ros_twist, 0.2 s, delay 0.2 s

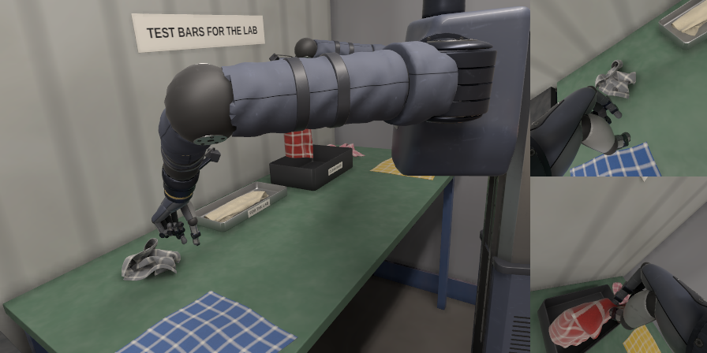R 452 -592 369, 10 -29 -95, 31 -90 31, 0, tips 11 30 124, 18 44 123, 6 45 63, -10 43 56, -22 42 51. L 582 103 133, -21 -7 -98, -93 34 17, 16, tips 15 -25 124, 15 -68 125, 6 -44 74, -10 -40 66, -22 -39 59. Base. Camera 156 809 530, 29 -90 -31, -96 -28 -9

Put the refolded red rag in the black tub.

right_twist: {linear: {x: -0.016, y: -0.124, z: 0.002}, angular: {x: -0.07, y: -0.01, z: -0.53}}
right_gripper: {position: 0.000}
right_thumb: {thumb_x: 0.000, thumb_y: 0.000, thumb_z: 0.000}
right_index: {index_x: 0.000, index_y: 0.000, index_z: 0.000}
right_middle: {middle_x: 0.000, middle_y: 0.000, middle_z: 0.000}
right_ring: {ring_x: 0.000, ring_y: 0.000, ring_z: 0.000}
right_little: {little_x: 0.000, little_y: 0.000, little_z: 0.000}
left_twist: {linear: {x: 0.000, y: 0.000, z: 0.000}, angular: {x: 0.00, y: 0.00, z: 0.00}}
left_gripper: {position: 0.016}
left_thumb: {thumb_x: 0.000, thumb_y: 0.000, thumb_z: 0.000}
left_index: {index_x: 0.000, index_y: 0.000, index_z: 0.000}
left_middle: {middle_x: 0.000, middle_y: 0.000, middle_z: 0.000}
left_ring: {ring_x: 0.000, ring_y: 0.000, ring_z: 0.000}
left_little: {little_x: 0.000, little_y: 0.000, little_z: 0.000}
cmd_vel: {linear: {x: 0.000, y: 0.000}, angular: {z: 0.00}}
